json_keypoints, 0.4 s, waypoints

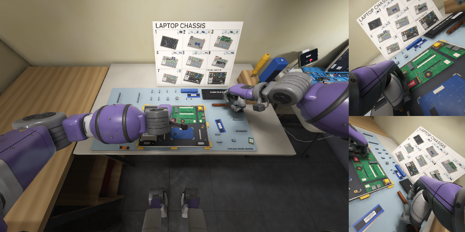R 466 -249 80, 0 0 -100, 88 47 0, 7, tips 17 31 107, 18 63 108, 7 43 74, -10 40 66. L 424 29 11, 1 -1 -100, -100 3 -1, 0, tips 18 -40 103, 20 -52 104, 7 -43 65, -10 -41 58. Base. Head 0 60. Camera 161 0 511, 50 0 -87, 0 -100 0
{"right": {"points": [466.0, -249.1, 200.4, 454.3, -255.4, 80.4, 477.8, -243.0, 80.4], "thumb": [17.2, 31.4, 106.6], "index": [18.0, 62.9, 108.0], "middle": [6.5, 43.2, 74.1], "ring": [-10.0, 40.3, 66.2]}, "left": {"points": [423.1, 30.2, 131.0, 414.0, 29.2, 10.9, 434.0, 28.6, 11.1], "thumb": [17.7, -40.1, 103.3], "index": [19.6, -51.8, 104.3], "middle": [6.5, -43.4, 64.6], "ring": [-9.7, -41.1, 57.7]}, "base": [0.0, 0.0, 0.000], "head": [-0.001, 1.047]}

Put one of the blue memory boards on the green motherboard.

{"right": {"points": [442.5, -242.2, 188.4, 428.2, -239.0, 68.5, 455.8, -238.8, 68.4], "thumb": [17.3, 30.7, 106.9], "index": [17.9, 63.6, 108.0], "middle": [6.5, 43.1, 73.8], "ring": [-10.0, 40.3, 66.3]}, "left": {"points": [434.0, 79.4, 166.0, 421.3, 80.4, 46.0, 446.2, 77.5, 46.0], "thumb": [17.7, -32.1, 106.3], "index": [18.3, -61.7, 107.7], "middle": [6.5, -43.4, 70.6], "ring": [-9.7, -39.4, 65.2]}, "base": [-0.1, 0.1, 0.000], "head": [-0.002, 1.047]}
